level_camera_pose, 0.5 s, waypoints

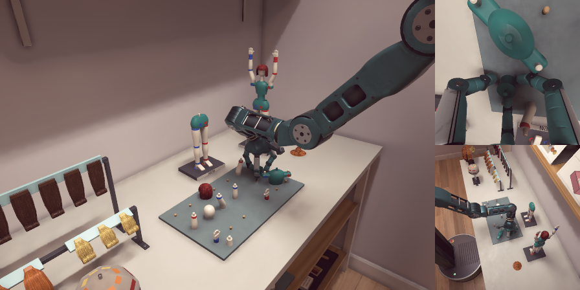R 137 568 955, 6 99 12, -95 10 -29, 39, tips 0 -30 151, 24 14 151, -23 13 151. Base. Camera 596, -1 44 90, 100 2 0
R534642489506599512405510471039t500500500i500500500m500500500 B500500500

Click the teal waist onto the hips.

R534642489506599512405510471023t500508500i495497501m505497501
